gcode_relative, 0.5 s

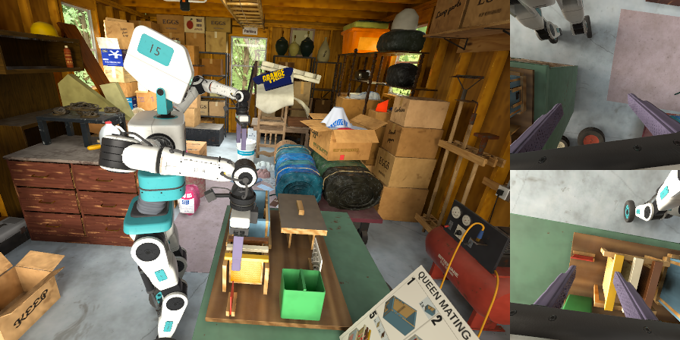R 279 -587 172, -4 2 -100, 25 97 1, 74. L 440 200 266, 0 0 -100, 0 100 0, 128. Base. Camera 155 -1195 689, 24 90 -37, 97 -24 5

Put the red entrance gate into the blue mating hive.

T1 G91 G1 X-6.8 Y-30.3 Z-57.8 A0.1 B0.7 C-1.1 S74.0
